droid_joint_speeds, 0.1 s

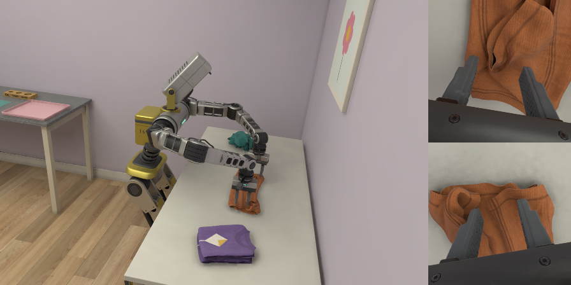R joints 104 43 -121 94 -81 68 134, 473 -235 822, 0 0 -100, -100 -3 0, 41. L joints 90 13 -100 70 -86 80 -45, 516 42 832, 0 0 -100, -98 21 0, 49. Torso joints 335. Base. Camera 514 -1608 1735, -13 90 -41, 98 18 8

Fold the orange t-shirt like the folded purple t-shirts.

[-0.01, 0.00, 0.00, -0.01, 0.00, 0.00, 0.01, 0.62, -0.01, -0.02, 0.00, -0.01, -0.01, -0.01, 0.01, 0.55, -0.001, 0.000, 0.000, 0.00]
